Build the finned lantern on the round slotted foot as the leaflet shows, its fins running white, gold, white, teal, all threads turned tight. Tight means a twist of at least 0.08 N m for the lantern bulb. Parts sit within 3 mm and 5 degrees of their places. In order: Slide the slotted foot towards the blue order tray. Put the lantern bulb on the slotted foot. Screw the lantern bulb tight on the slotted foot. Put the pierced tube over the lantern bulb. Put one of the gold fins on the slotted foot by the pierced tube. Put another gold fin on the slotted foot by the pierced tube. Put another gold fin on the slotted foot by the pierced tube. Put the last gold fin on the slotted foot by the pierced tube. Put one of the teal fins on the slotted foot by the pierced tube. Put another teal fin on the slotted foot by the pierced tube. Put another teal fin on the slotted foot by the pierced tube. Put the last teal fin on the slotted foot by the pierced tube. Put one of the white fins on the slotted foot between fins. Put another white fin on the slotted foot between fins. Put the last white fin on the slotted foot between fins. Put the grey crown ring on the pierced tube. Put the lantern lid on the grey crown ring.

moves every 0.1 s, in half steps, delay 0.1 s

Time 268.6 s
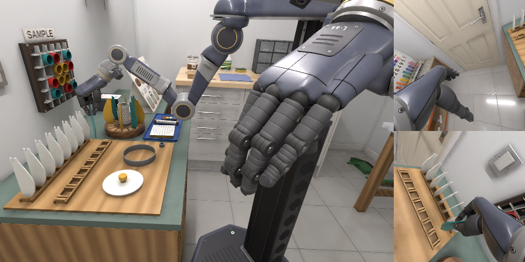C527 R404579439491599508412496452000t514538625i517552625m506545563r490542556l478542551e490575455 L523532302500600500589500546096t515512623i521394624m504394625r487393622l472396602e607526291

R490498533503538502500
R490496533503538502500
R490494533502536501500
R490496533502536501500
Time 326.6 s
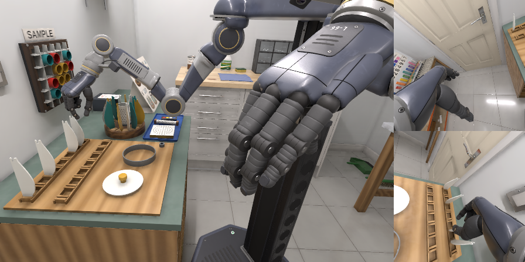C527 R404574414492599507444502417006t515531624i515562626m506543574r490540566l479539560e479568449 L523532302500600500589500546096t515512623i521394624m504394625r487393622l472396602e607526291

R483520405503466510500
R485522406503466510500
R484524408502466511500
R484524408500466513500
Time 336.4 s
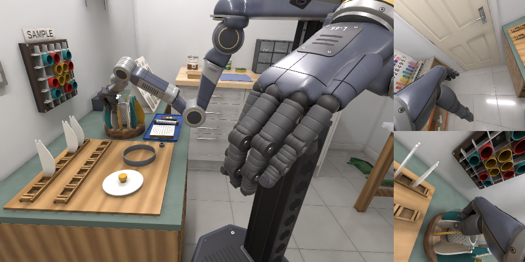C527 R412588469505595531405495530000t515539625i517552626m506545563r490543556l478542551e501580451 L523532302500600500589500546096t515512623i521394624m504394625r487393622l472396602e607526291

hold
Rt502506498i501495498
Rt499500500i500499500
Rt500498500i500501500
Rt500497500i500502500
Rt501496500i500503500
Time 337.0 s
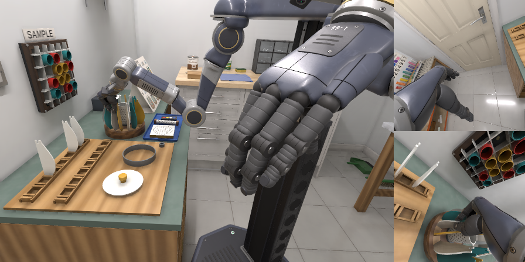C527 R412588469505595531405496530000t515537625i517552626m506545563r490543556l478542551e501580451 L523532302500600500589500546096t515512623i521394624m504394625r487393622l472396602e607526291

Rt501493499i499511499m500499503r500499502l500499501
Rt500493499i498514499m500499506r500500504l501498505
Rt500496500i499509499r500499504l500499504
Rt499500500i499503500m500498505r500497504l501498504
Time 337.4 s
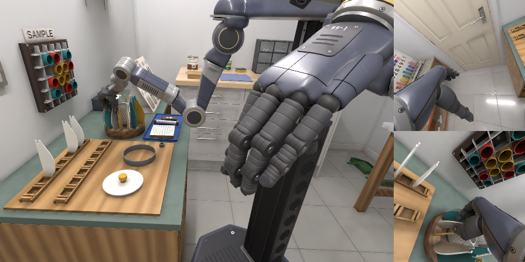C527 R412588469505595531405496530008t515530624i516562625m506544567r490543559l478540553e501580451 L523532302500600500589500546096t515512623i521394624m504394625r487393622l472396602e607526291

Rm500498504r500497504l500499504
R502498501t500501500i500498500m500499504r500499504l501499504
Rr500501503
R502498501r500500502
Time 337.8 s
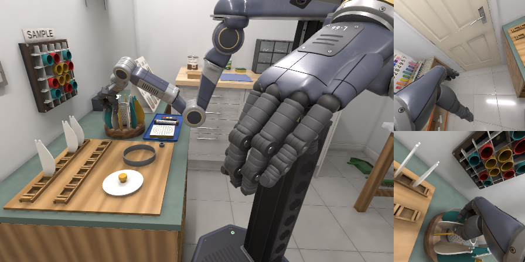C527 R412588469505595531405496530006t515531624i515563626m506542572r490540564l479539559e501580451 L523532302500600500589500546096t515512623i521394624m504394625r487393622l472396602e607526291

Rm500501502r500500502l500500501
R497486490
R493466470
R488460456496508502500
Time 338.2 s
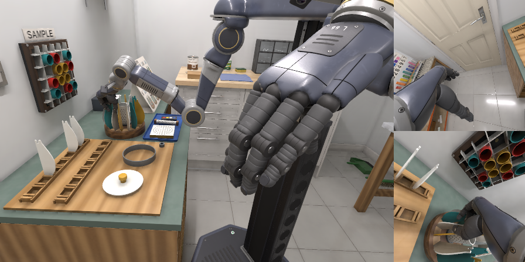C527 R411586467505595531405495530007t515531624i516562625m507543574r490540566l479539559e500579451 L523532302500600500589500546096t515512623i521394624m504394625r487393622l472396602e607526291

R485472456488520503500
R486488462484526505500
R487498470482528507500
R490502477481530508500
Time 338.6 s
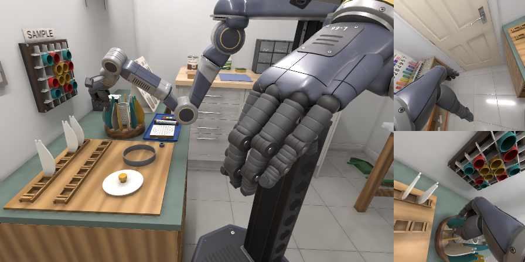C527 R407581456506598519412496547007t515531624i516562625m507543574r490540566l479539560e491575447 L523532302500600500589500546096t515512623i521394624m504394625r487393622l472396602e607526291

R490502477483530510500
R491502476484528511500
R491504476484530511500
R491502476483530512500
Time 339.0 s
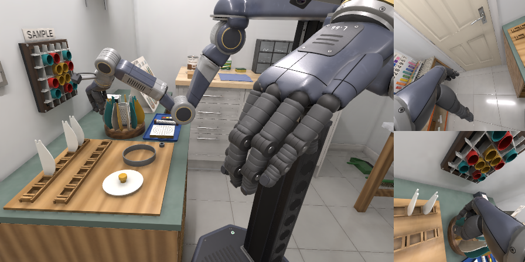C527 R405582450501600506426497567007t515531624i516562625m507543574r490540566l479539560e489574444 L523532302500600500589500546096t515512623i521394624m504394625r487393622l472396602e607526291

R492502474485528514500
R492504474488530513500
R492504474488530513500
R492504474488530516500
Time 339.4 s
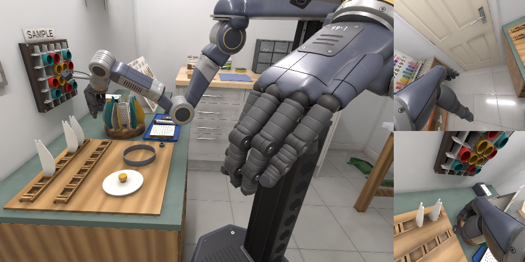C527 R402583443490599496443498582007t515531624i516562625m507543574r490540566l479539560e488573440 L523532302500600500589500546096t515512623i521394624m504394625r487393622l472396602e607526291

R491504476490530517500
R492504474490530517500
R493504472490530517500
R492504474492530517500
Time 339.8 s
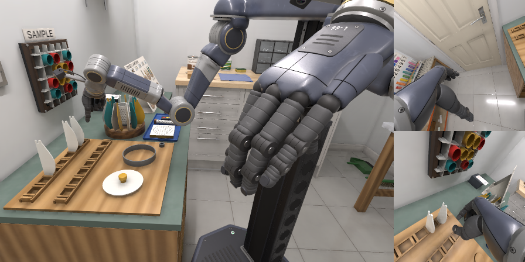C527 R399584437476597492464498593007t515531624i516562625m507543574r490540566l479539560e488572436 L523532302500600500589500546096t515512623i521394624m504394625r487393622l472396602e607526291

R492504474492528517500
R492504471494528518500
R492506471496530519500
R485512474496530519500
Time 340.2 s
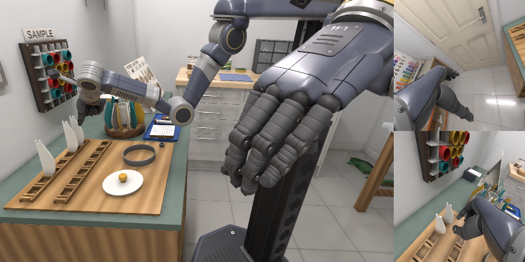C527 R397585431461592496486499599007t515531624i516562625m507543574r490540566l479539560e487571432 L523532302500600500589500546096t515512623i521394624m504394625r487393622l472396602e607526291

R475520476497526518500
R470524483499518512500
R471526496
R479520502
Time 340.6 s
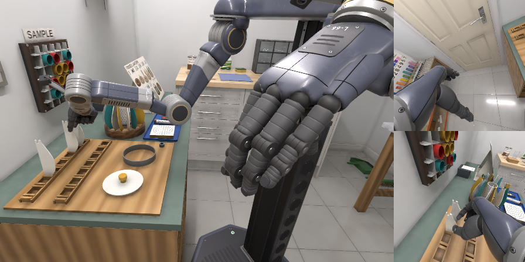C527 R390590427453588501500499600007t515531624i516562625m507543574r490540566l479539560e484567428 L523532301500600500589500546096t515512623i521394624m504394625r487393622l472396602e607526291

R492510504
R499502504
hold
hold
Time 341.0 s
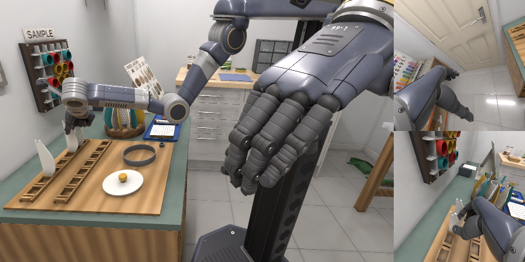C527 R388592427453588501500499600007t515531624i516562625m507543574r490540566l479539560e483567428 L524532302500600500589500546096t515512623i521394624m504394625r487393622l472396602e607526291

hold
Rt500505500i500495500
hold
Rt500505500i501495500
Rt500505500i501494500
Rt500505500
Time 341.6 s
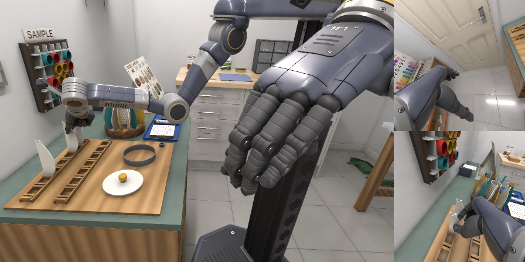C527 R388592427453588501500499600000t515536624i516557626m506543574r490540566l479539560e483567428 L523532302500600500589500546096t515512623i521394624m504394625r487393622l472396602e607526291

Rt500505500i501494500
Rt500502500i500497500
Rt500504498i500494498m500500499r500500499l500500499
R502500501t501509496i502490496m500500497r500500497l501500497
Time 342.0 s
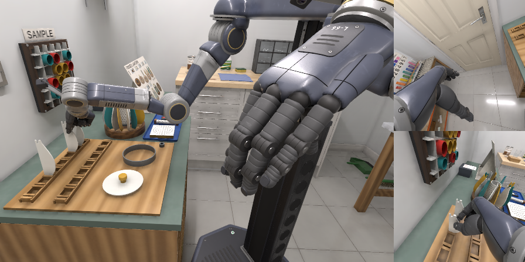C527 R389592427453588501500499600000t515539625i516554626m506543574r490540566l479539560e483567428 L523532302500600500589500546096t515512623i521394624m504394625r487393622l472396602e607526291

Ri502492496
Ri501495498m500500497r500500497l501501497
Ri500496498m500500497r500500497l501500497
R500482503m500500497l500500498
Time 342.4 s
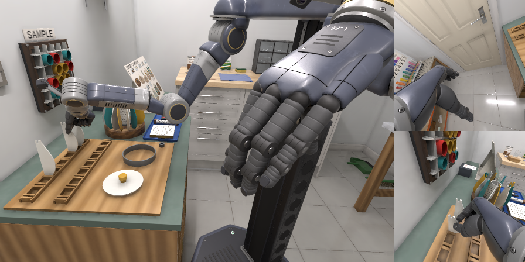C527 R389592427453588501500499600000t515537625i517550625m507543571r490540563l479539556e483567428 L523532302500600500589500546096t515512623i521394624m504394625r487393622l472396602e607526291

R500450503m500500497r500500497l500500498
R502420501499496502500
R503400502500494503500i501497498m500500497r500501497l500501498
R502392504500492503500
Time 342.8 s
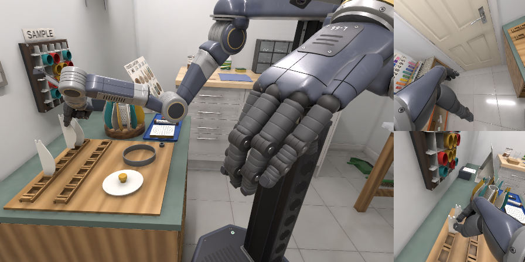C527 R389579427452588499498500600000t515537625i517550625m507543567r490540559l479540554e480564427 L523532302500600500589500546096t515512623i521394624m504394625r487393622l472396602e607526291

R500390503500492503500m500500497r500501498l500501498
R507396510500492503500
R520406527501490506500m500501498r499501498l500501499
R536432549501490506500
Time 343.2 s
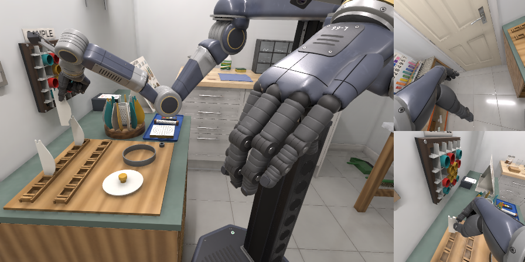C527 R390555428450587497492499600000t515537625i517550625m507544564r490541557l478541552e475559426 L523532301500600500589500546096t515512623i521394624m504394625r487393622l472396602e607526291

R554468575500490503500e517532540
R563492589500492503500e530546550
R566500592499492504500
R565500591500492503500
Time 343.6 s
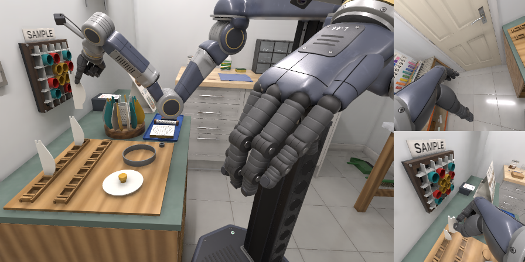C527 R402549444448585493484498599000t515537625i517550625m507545563r490542556l478541551e481568436 L524532302500600500589500546096t515512623i521394624m504394625r487393622l472396602e607526291

R565498591500492503500
R566498589500492503500
R566498589500492503500
R565498591500492503500
